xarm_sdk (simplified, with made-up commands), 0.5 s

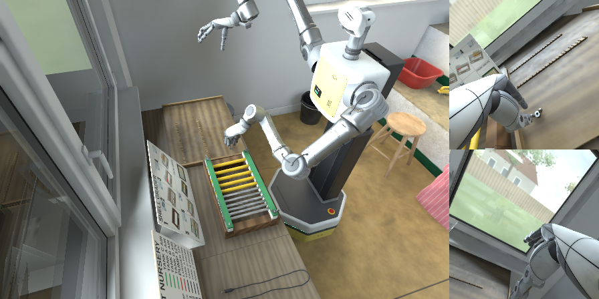R 589 -355 492, 43 0 -90, 89 -15 43, 104, tips 9 -10 133, 25 112 135, 7 113 135, -11 113 131. L 565 -74 59, 0 0 -100, -100 2 0, 5, tips 16 -35 134, 17 -66 135, 7 -47 80, -11 -43 71. Base. Camera 894 896 1101, -20 -66 -73, -96 28 0
right.set_servo_cartesian([589.1, -354.6, 492.4, 154.7, -3.7, 82.3])
right.set_gripper_position(850)
right.move_thumb(8.7, -10.1, 133.0)
right.move_index(24.9, 112.3, 134.9)
right.move_middle(6.5, 112.7, 135.3)
right.move_ring(-11.4, 113.2, 131.3)
left.set_servo_cartesian([564.8, -73.8, 58.6, -179.8, 0.0, -90.9])
left.set_gripper_position(41)
left.move_thumb(16.0, -35.3, 134.1)
left.move_index(16.9, -65.9, 135.4)
left.move_middle(6.7, -47.2, 80.2)
left.move_ring(-10.9, -43.5, 71.1)
base.move(0.0, 0.0, 0.0)

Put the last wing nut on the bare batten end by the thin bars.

right.set_servo_cartesian([589.2, -354.7, 492.3, 154.7, -3.7, 82.3])
right.move_thumb(8.8, -9.9, 133.1)
right.move_index(24.9, 112.2, 134.9)
right.move_middle(6.5, 112.7, 135.4)
right.move_ring(-11.4, 113.0, 131.4)
left.set_servo_cartesian([564.0, -73.5, 36.5, -179.7, 0.0, -91.0])
left.set_gripper_position(40)
left.move_thumb(16.3, -35.1, 134.2)
left.move_index(17.3, -66.0, 135.1)
left.move_middle(6.6, -47.1, 80.2)
left.move_ring(-10.5, -43.4, 70.7)
base.move(0.0, -0.1, 0.0)
